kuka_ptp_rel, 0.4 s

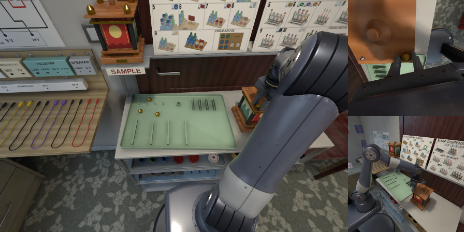R joints 34 31 78 0 71 40, 451 -259 193, 0 0 -100, -96 -28 0, 31. Torso joints 492. Base. Camera 16 148 691, 62 -3 -78, -6 -100 0

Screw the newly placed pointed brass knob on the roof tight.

PTP_REL {A1 0.13, A2 -0.01, A3 -0.06, A4 0.17, A5 0.14, A6 -46.79}
